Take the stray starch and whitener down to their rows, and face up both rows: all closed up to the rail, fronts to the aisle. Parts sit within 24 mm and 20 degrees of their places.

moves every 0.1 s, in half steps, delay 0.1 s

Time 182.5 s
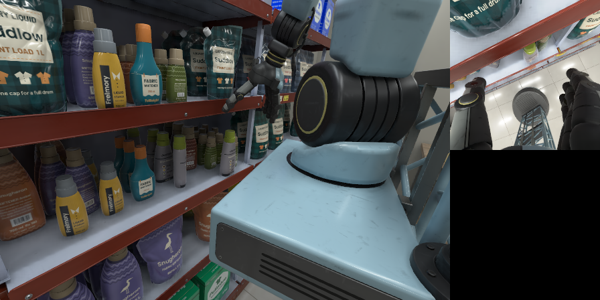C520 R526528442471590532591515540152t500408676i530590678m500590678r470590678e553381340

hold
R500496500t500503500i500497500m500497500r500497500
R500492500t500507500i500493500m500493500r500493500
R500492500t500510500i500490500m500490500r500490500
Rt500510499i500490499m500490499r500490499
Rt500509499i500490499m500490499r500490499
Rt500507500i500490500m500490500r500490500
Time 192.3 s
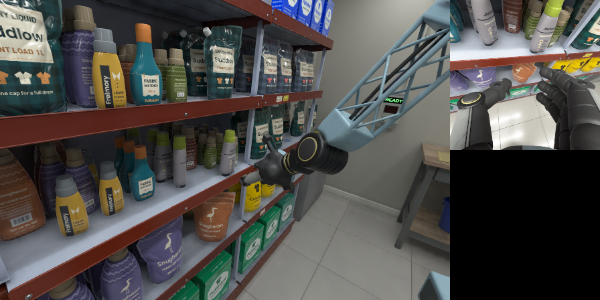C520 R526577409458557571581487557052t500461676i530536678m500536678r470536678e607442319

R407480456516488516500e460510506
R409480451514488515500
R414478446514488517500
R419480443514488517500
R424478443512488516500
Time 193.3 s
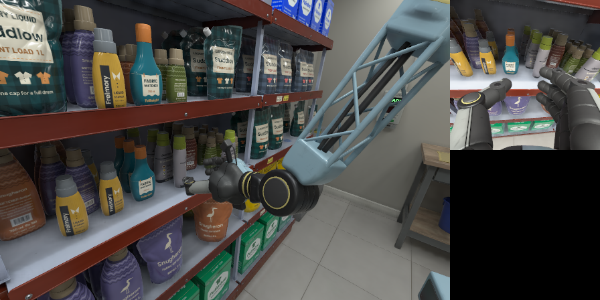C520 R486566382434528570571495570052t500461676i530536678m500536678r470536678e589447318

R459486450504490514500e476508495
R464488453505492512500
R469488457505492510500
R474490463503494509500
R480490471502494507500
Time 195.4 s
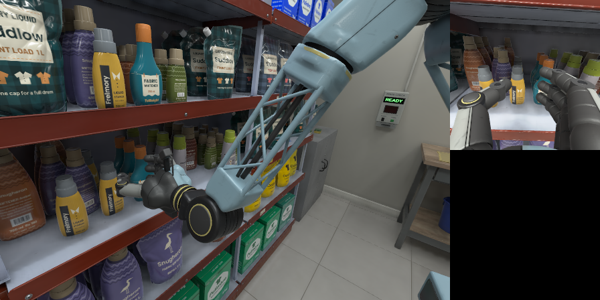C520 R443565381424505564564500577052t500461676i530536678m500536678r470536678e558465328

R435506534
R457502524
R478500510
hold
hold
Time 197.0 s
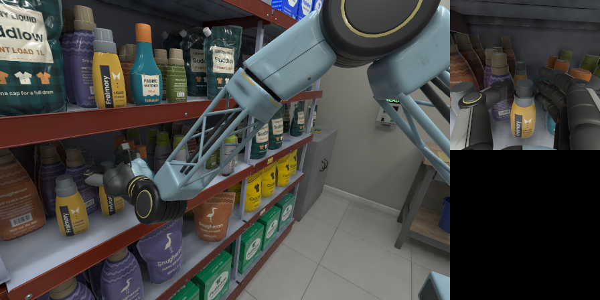C520 R420568393426505567567500574047t500464676i530534678m500534678r470534678e547476333

Rt500503500i500497500m500497500r500497500
Rt500504500i500494500m500494500r500494500
Rt500505501i500492500m500492500r500492500
Rt500509501i500490500m500490500r500501500
Rt500499500i500489500m500489500r500502500
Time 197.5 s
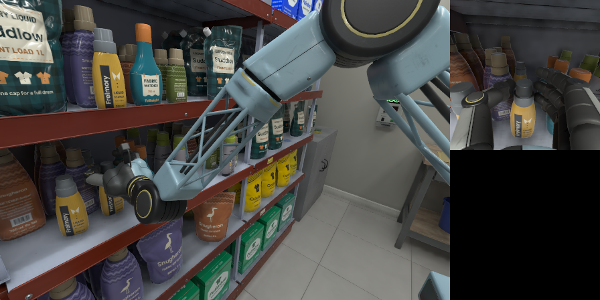C520 R420568393426505567567500574033t500470677i530524678m500526679r470531678e547476333

Rt500504498i500501499m500499499r500496498
Rt500510496i500501499m500497498r500492498
Rt500516495i500500498m500496497r500491498
Rt500513496m500494498
R500496500t500513496i500497499m500492497r500490498
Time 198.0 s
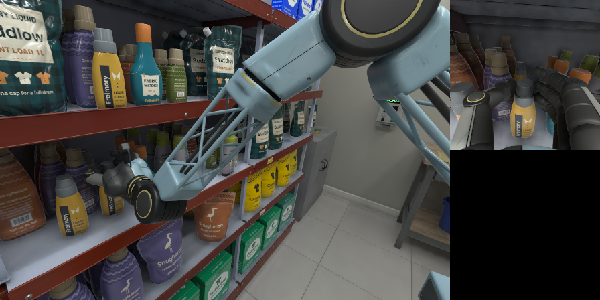C520 R420568393426505567567500574032t500472675i530522676m500527678r470531678e547476333

R500494500m500491498r500489498
R500488500
R502486501
hold
hold
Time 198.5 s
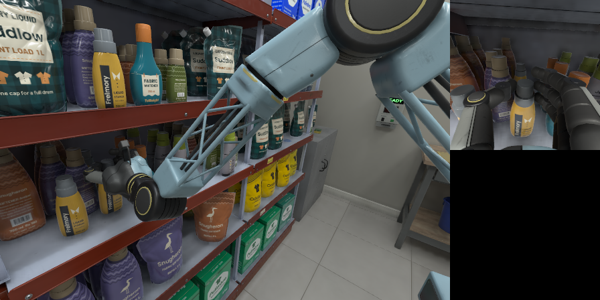C520 R420566393426505567567500574031t500472675i530520676m500527678r470530678e548475333

R500498500
R500498500
hold
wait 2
R518494502
R539492502500498500500
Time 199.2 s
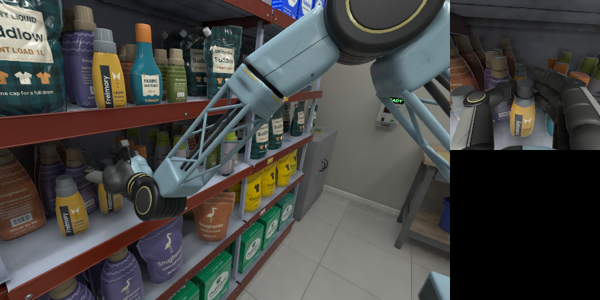C520 R421566393426505567567500574031t500472675i530520676m500527678r470530678e548475333

R570490505
R589492509500498500500
R602494515500496500500
R605496520
R594498521500498500500
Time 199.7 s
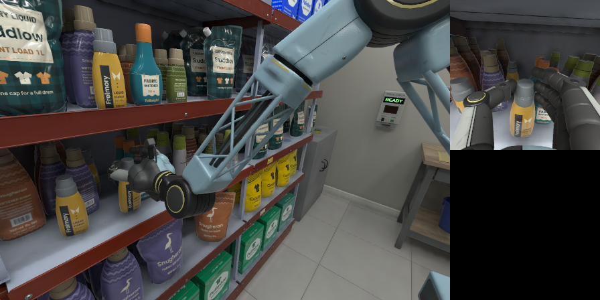C520 R440564396424505565565500576031t500472675i530520676m500527678r470530678e560465334

R577500516500498500500
R551508510
R529516507
R510520503t500511497m500490497r500489497
R502520501t500508498m500492498r500492498
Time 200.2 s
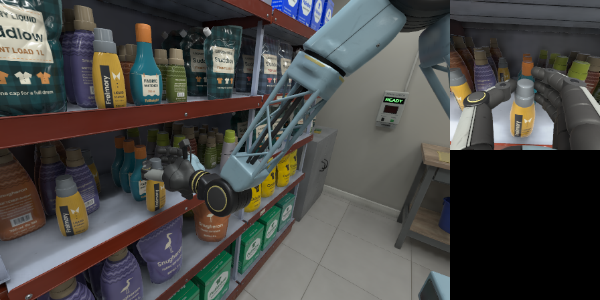C520 R455566398423505564564500577031t500472675i530520676m500527678r470530678e565463336

R499510497t500503499m500497499r500497499
R499504497t500500499m500501500r500501500
R499504497t500499500i500501500
Ri500502500m500501500r500501500
R500502500m500501500r500501500
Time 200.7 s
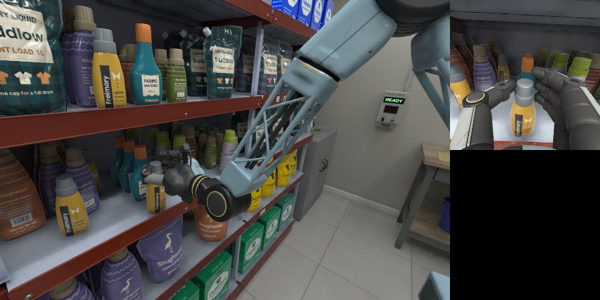C520 R454568398423505564564500577035t500470675i530520676m500528678r470532678e564464336

Rt500498500i500504500m500503500r500503500
Rt500493500i500510501m500507500r500506500
Rt500490500i500513502m500507500r500506500
Rt500490501i500511502r500503500
Rt500496500r500500499
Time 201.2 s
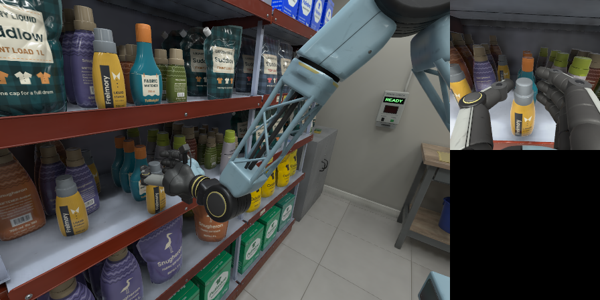C520 R454568398423505564564500577051t500462676i530533678m500536678r470538679e564464336

hold
Rt500501500i500502500r500499500
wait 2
R511496485500504500500t500497500i500504500m500504500r500504500
R519494466500510500500t500494500i500506500m500506500r500506500
R517490445500516500500
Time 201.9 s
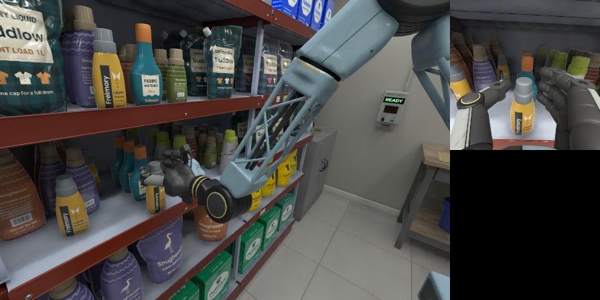C520 R457567394426505567567500574059t500458676i530540678m500540678r470541678e564463334

R504488434500518500500
R476486428500518500500
R450484426500516500500
R421484429500514500500
R404486439500514500500
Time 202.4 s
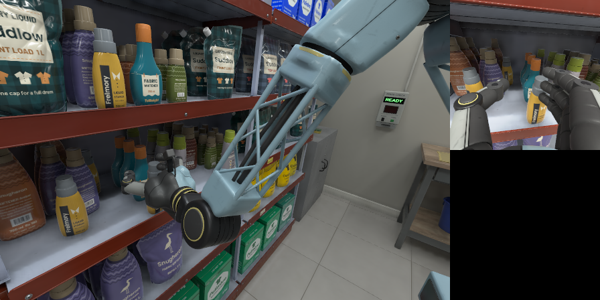C520 R449564378435505576576500565063t500455676i530542678m500542678r470542678e558463323

R395486448500512500500
R391486453500510500500
R391488460499510502500
R391492466499510502500
R398500483500510500500
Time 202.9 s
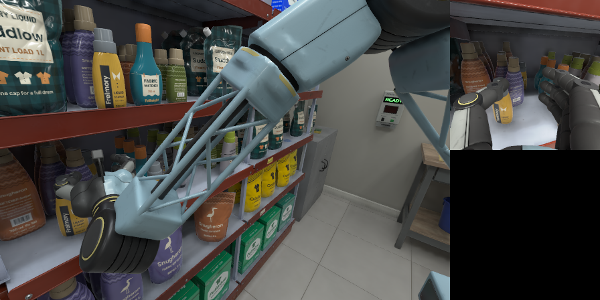C520 R422561367443505582582500557063t500455676i530542678m500542678r470542678e543475317

R410506501502510501500
R428514528502510501500
R442518545500510500500
R461514553500508500500
R477506547500506500500
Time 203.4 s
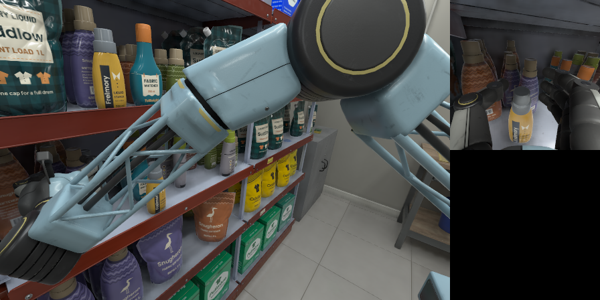C520 R403564374452506588588500548063t500455676i530542678m500542678r470542678e530490318

R491502529
R498500512
hold
hold
hold
hold
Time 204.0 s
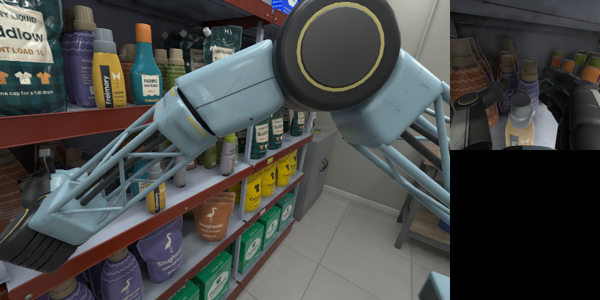C520 R403564377453506588588500547063t500455676i530542678m500542678r470542678e529492319

R501498503
hold
hold
hold
R498498514500502500500
R495496528
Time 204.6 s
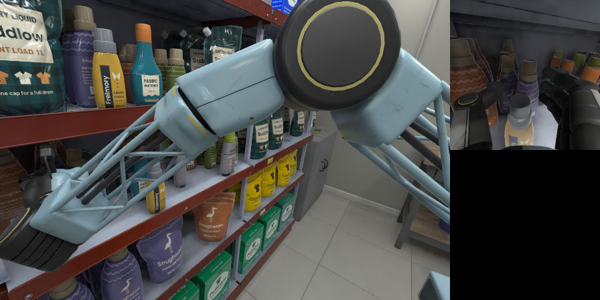C520 R403564378453505588588500547063t500455676i530542678m500542678r470542678e529492320

R490496545500504500500
R488496551500504500500t500502500i500499500m500498500r500498500
R488496545500504500500t500501500m500499500r500499500
R489496534t500506500i500497500m500496500r500497500
Rt500502500m500498500
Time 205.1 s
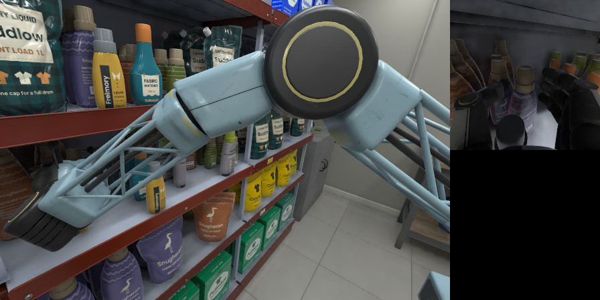C520 R400563389456506590590500544060t500457676i530541678m500541678r470541678e527495324

R500498508t500504500m500497500r500497500
Rt500501500m500499500r500499500
Ri500499500m500498500r500498500
Rt500504500i500495500m500495500r500495500
Rt500508500i500492500m500491500r500492500
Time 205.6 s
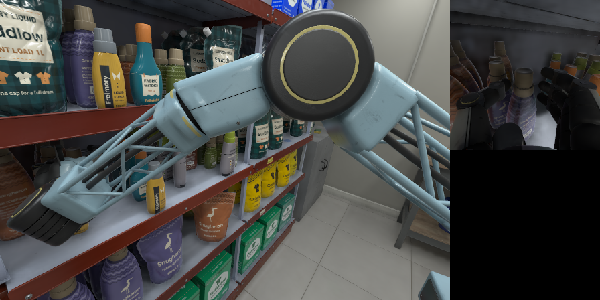C520 R400563390456505590590500544054t500460676i530538678m500537679r470538678e527495324

Rt500511500i500489500m500489500r500490500
Rt500512500i500489500m500489500r500489500
Rt500499500i500489500m500494500r500500499
R500500500i500495500m500499499r500500499
Ri500495500
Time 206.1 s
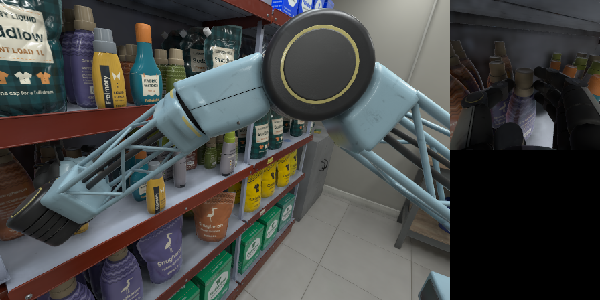C520 R400563389456505589590500544040t500464677i530524678m500527679r470532678e527495324

Rt500510498i500499499m500496499r500495499
Rt500515497i500497499m500493499r500492499
Rt500519495i500495498m500491498r500490498
R502498501i500493497m500490497
R502494501
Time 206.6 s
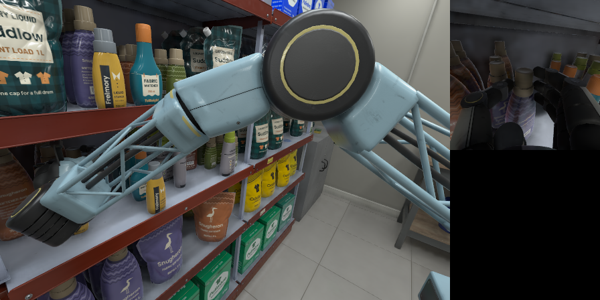C520 R400563389456505589590500544037t500466676i530523678m500526678r470531678e528495324

R501490503i500493498
R499486502
hold
hold
R501496498
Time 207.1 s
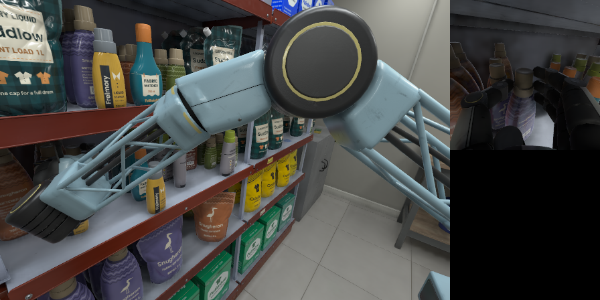C520 R399561390456506590590499544037t500466676i530523678m500526678r470531678e528495324

hold
hold
R502496501
hold
R502496501
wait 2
R500498492501496503500
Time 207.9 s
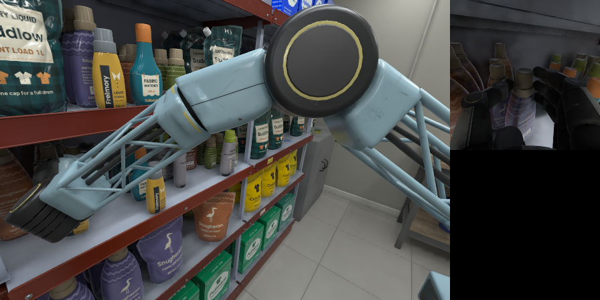C520 R400561389456506589590499544037t500466676i530523678m500526678r470531678e528494324

R500502485501490503500
R501502477500482500500
R499502477500480500500
R494496477500478500500
R490496478500478500500
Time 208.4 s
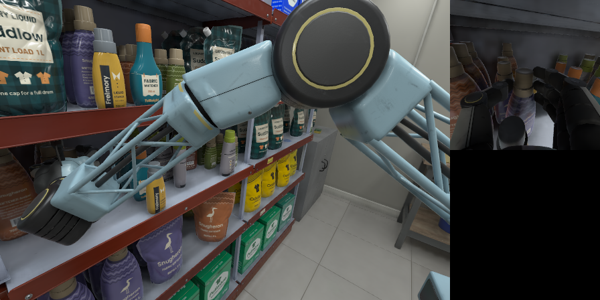C520 R399562385445505584584500555037t500466676i530523678m500526678r470531678e531490324

R491496482500482500500
R495496488500486500500
R496504492
R499512497t500513497i500495499m500493498r500493498
R499510497t500504499i500498499m500497499r500498499
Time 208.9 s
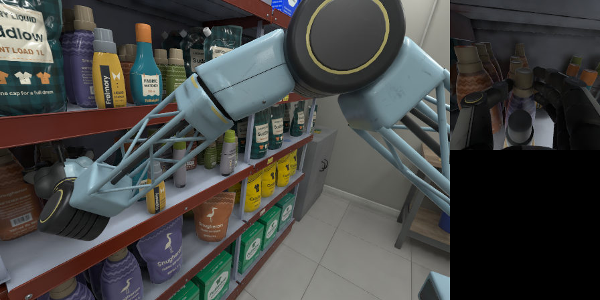C520 R397562381436505577577500564037t500466676i530523678m500526678r470531678e533488325

R499502497t500499500i500501500m500501500r500501500
hold
Ri500501500m500501500r500501500
Rt500499500i500501500m500501500r500501500
Rt500497500i500503500m500503500r500503500
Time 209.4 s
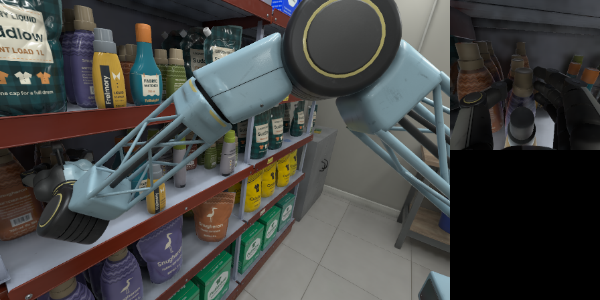C520 R396563381436505577577500564041t500464676i530524678m500528678r470532678e533488325

Rt500493500i500509500m500508500r500506500
Rt500490499i500515500m500512500r500509500
R500500500t500488499i500515500m500512500r500509500
R498502499t500493499r500505500
R498502499t500499500
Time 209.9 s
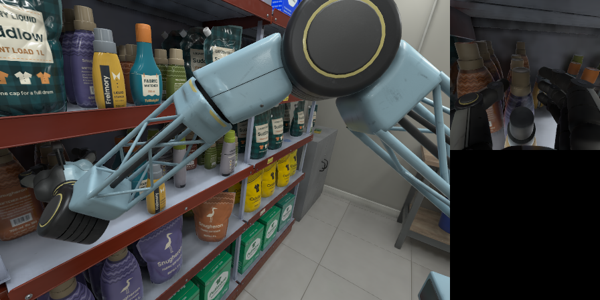C520 R396563381436505577577500564066t500451676i530541678m500541678r470542678e533489325

Rt500503500
Rt500504500
hold
hold
R507498492500498500500
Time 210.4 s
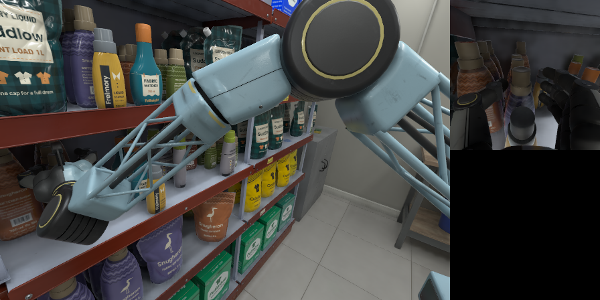C520 R396563381436505577577500564064t500454676i530542678m500542678r470542678e533489325

R514498481500496500500
R522496471500494500500
R527496468500494500500t500502500i500499500m500498500r500498500
R537492463500492500500t500505500i500495500m500495500r500495500
R548486460500490500500m500495500r500495500
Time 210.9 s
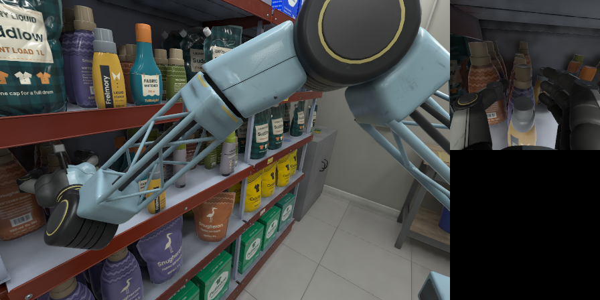C520 R402563374432505573573500568061t500456676i530541678m500541678r470541678e537483323

R554482469500488500500t500505500i500495500r500496500
R553480483500488500500t500502500i500499500r500499500
R553484510500486500500t500507499i500497500m500496499r500496499
R554488536500484500500t500501500i500500501m500499500r500499500
R549504564500484500500t500505500i500497500m500497500r500497500
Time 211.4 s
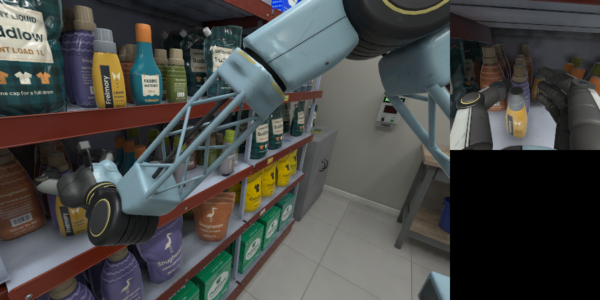C520 R415558372424504565565500576050t500462675i530536678m500536678r470536678e549472325

R539520577499482497500t500499500i500501500m500501500r500501500
R513532579501482498500i500500499r500501500
R488534578500484500500i500501500
R459526579500488500500
R441512582500490500500e476542545
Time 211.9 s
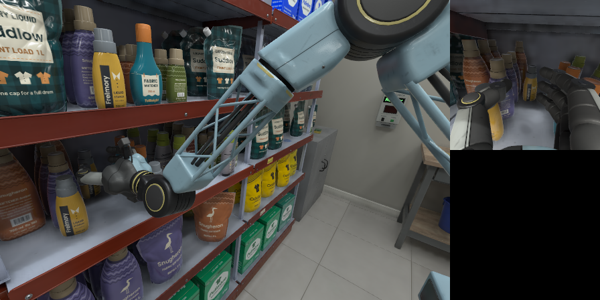C520 R416565391416505554554500584051t500462675i530537678m500536678r470536678e551475339

R431498579e472544535
R433498573
R445500556
R460500540
R479498519
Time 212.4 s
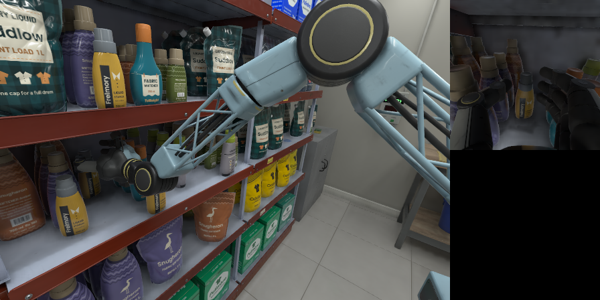C520 R401565408415505552552500585052t500461675i530537678m500536678r470536678e545485347

hold
hold
hold
R498500499
R492500504
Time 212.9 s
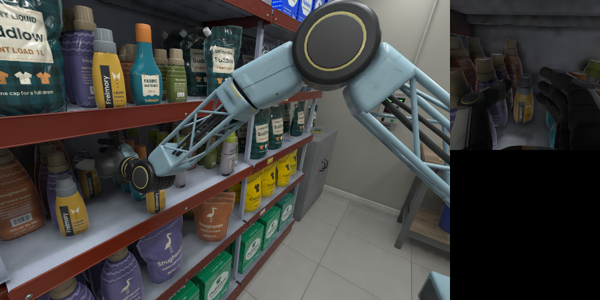C520 R401565408415505552552500585052t500461675i530537678m500536678r470536678e544486347

R483502514
R472506523
R464512529500502500500
R462512528t500503500i500497500m500497500r500497500
R466510521t500501500i500499500m500499500r500499500
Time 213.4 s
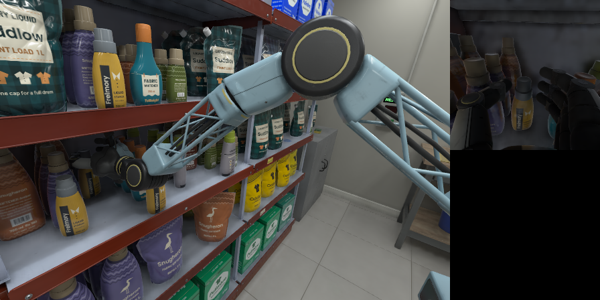C520 R393567414415505553553500585051t500462675i530536678m500536678r470536678e540492349

R479506514t500506499i500497499m500497499r500497499
Rt500502500i500498500m500498500r500498500
Rt500502500
Rt500507499i500495500m500496500r500496500
Rt500502500i500498500m500498500r500498500
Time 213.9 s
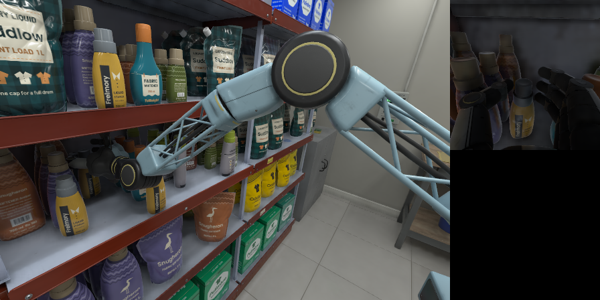C520 R391568415415505553553500585043t500466675i530533678m500533678r470533678e538495350

R498500499t500504501i500496500m500495500r500496500
Rt500497501i500493500m500493500r500493500
Ri500490500m500490500r500490500
Ri500489500m500489500r500501500
Rt500505499i500501500m500501500r500501500
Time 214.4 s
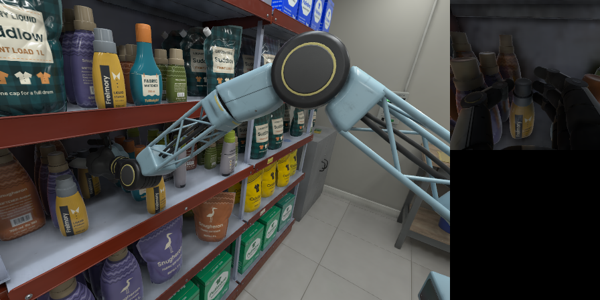C520 R391568415415505553553500585034t500465676i530521678m500522678r470527678e538495350

Rt500512497i500502499m500502499r500499499
Rt500517495i500500498m500499498r500494498
R500498500m500495498r500492498
R500494500t500512497i500496499m500492497r500490497
R500490500m500491498
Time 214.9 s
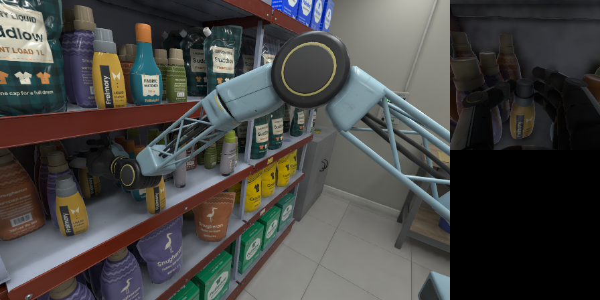C520 R390568415415505553553500585031t500472674i530521676m500526678r470529678e538495350

R502486501
R502488501
hold
R500496500
hold
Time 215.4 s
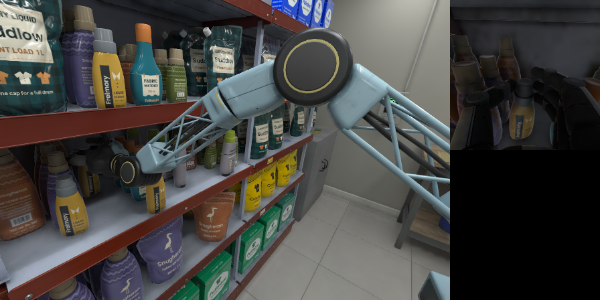C520 R390566415415505553553500585031t500471675i530519676m500526678r470529678e539494350

hold
hold
R500500500
R510498495500502500500
R525496487500506500500
R546494474500512500500
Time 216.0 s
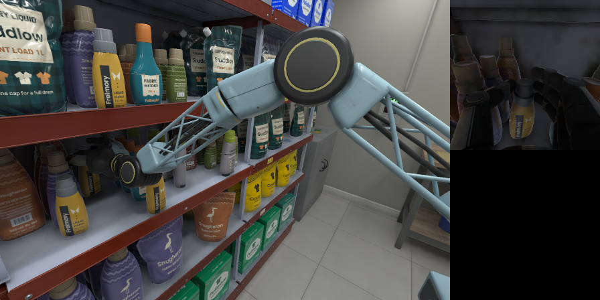C520 R393566414416505554554500584031t500471675i530519676m500526678r470529678e540492349

R565496460500518500500
R572498449500522500500
R571500447500524500500
R557504453500524500500
R543506463500520500500
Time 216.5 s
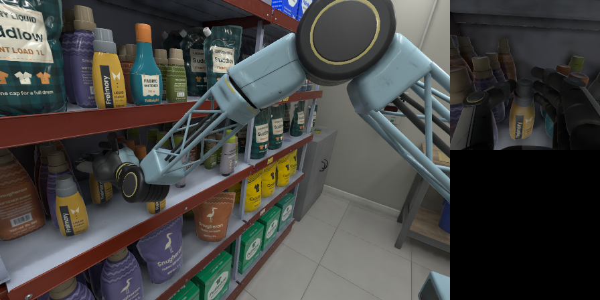C520 R409566403426505567567500574031t500471675i530519676m500526678r470529678e542482337

R526510477498514499500e492494470
R513512492
R503514497t500505499m500495499r500495499
R498508499t500501500m500499500r500499500
R497504497t500499500i500501500m500501500r500501500
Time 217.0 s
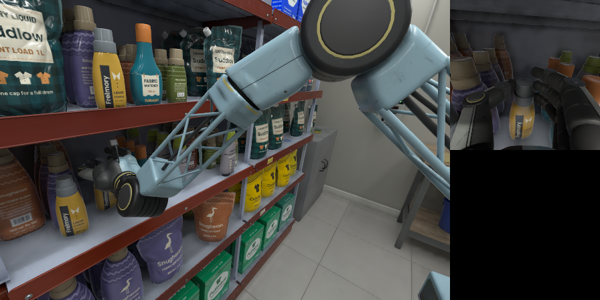C520 R412568400430505572572500570033t500470675i530519676m500526678r470529678e541482334

R499504497500500500500
Rt500499500i500502500m500501500r500501500
Ri500502500m500502500r500501500
Rt500495500i500506501m500505500r500505500
R499500502t500491500i500513501m500509500r500507500
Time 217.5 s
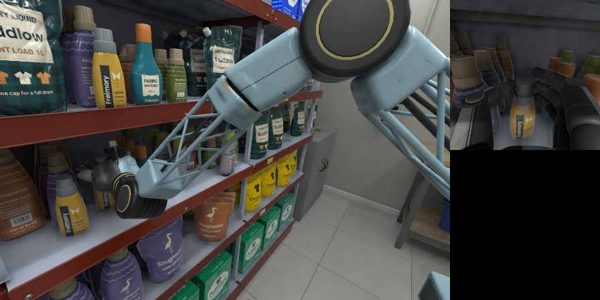C520 R412568400430505572572500570040t500467675i530524676m500530678r470533678e541482334

Rt500491500i500513502m500507500
Rt500495500i500510501r500502500
R503498499t500499501
R512498489
R526496479500498500500t500501500
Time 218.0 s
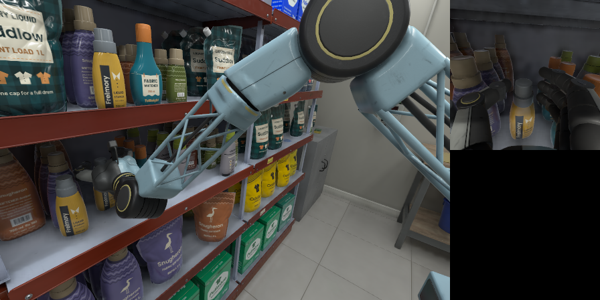C520 R413568399430505571572500570052t500461676i530536678m500536678r470537678e541482333

R537494461
R544494445
R543496423500504500500
R536498411500508500500
R522498402500512500500
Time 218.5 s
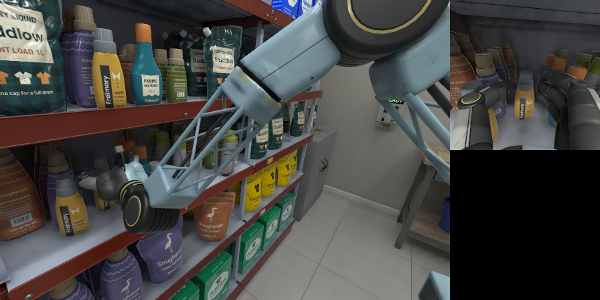C520 R423567384431505572572500569051t500462676i530536678m500536678r470537678e546475327

R507500404500516500500
R485500414500520500500
R466502427500520500500
R460502448500518500500
R465502466500514500500
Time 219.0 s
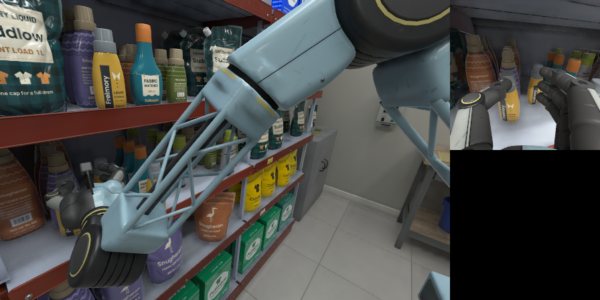C520 R419567365442505582582500558051t500461676i530536678m500536678r470537678e539479315

R479500485
hold
hold
hold
hold
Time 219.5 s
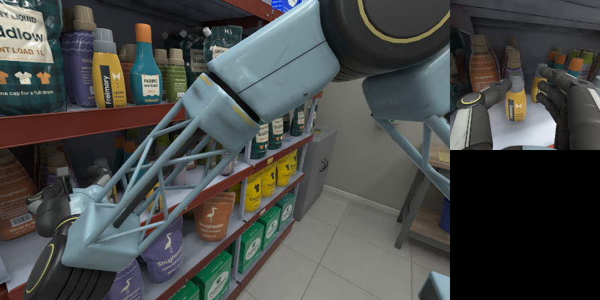C520 R417567363445505583583500555051t500461676i530536678m500536678r470537678e536481314

R500500500
R497500501500502500500
R484500503500506500500
R470502508500512500500
R457502516500520500500
R453504523500524500500t500501500i500499500m500498500r500498500
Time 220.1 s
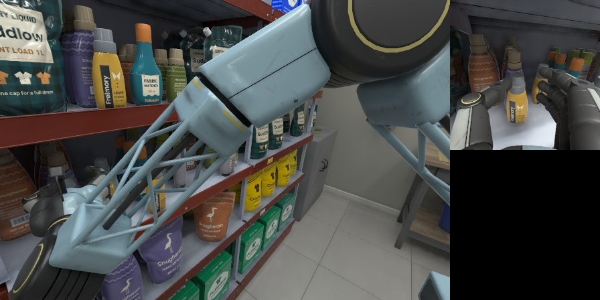C520 R413567364450505586586500550051t500461676i530536678m500536678r470537678e531487313

R459504525500520500500i500500501m500499500r500499500
R472504523500514500500t500506499i500498500m500497499r500497499
R488498513501508503500t500503500i500498500m500498500r500497500
R496498505t500503500m500497500r500497500
Rt500508498i500495499m500494499r500495499
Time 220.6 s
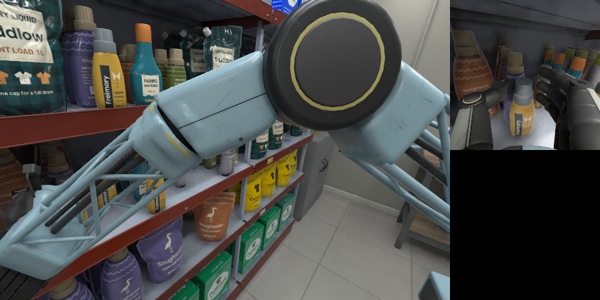C520 R405568369462505593593500538045t500465675i530535678m500534678r470534678e525496313

R502500501t500502500i500497500m500498500r500498500
Rt500504500i500495500m500496500r500496500
Rt500497502i500493501m500494501r500493501
Rt500498501i500490500m500491500r500490500
Ri500489500m500489500r500501500
